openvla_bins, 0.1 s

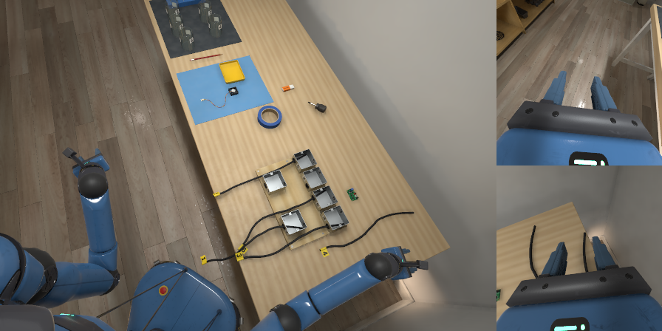R 550 327 921, 77 14 62, 16 90 -40, 49. L -560 -31 951, -49 -40 77, 83 -49 28, 48. Base. Camera 1048, 6 -41 -91

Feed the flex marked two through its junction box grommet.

128 128 128 130 129 128 98 128 128 128 128 128 128 131 128 128 128
